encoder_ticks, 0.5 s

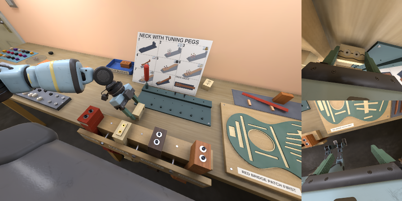R joints 40 115 23 126 132 -102 43, 291 -365 302, 0 0 -100, 0 -100 0, 110. L joints 114 62 -99 112 112 -54 -51, 456 195 29, -1 -59 -81, 100 0 -1, 70. Torso joints 403. Base. Head 20 48. Camera 190 27 445, 63 23 -74, 34 -94 0
2503,3353,2309,3478,3547,887,2533,110,3341,2756,917,3328,3320,1439,1471,70,403,0,0,2048,2276,2595

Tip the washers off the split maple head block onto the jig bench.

2503,3352,2309,3479,3547,887,2533,110,3219,2796,985,3279,3517,1503,1236,60,403,0,0,2048,2275,2595
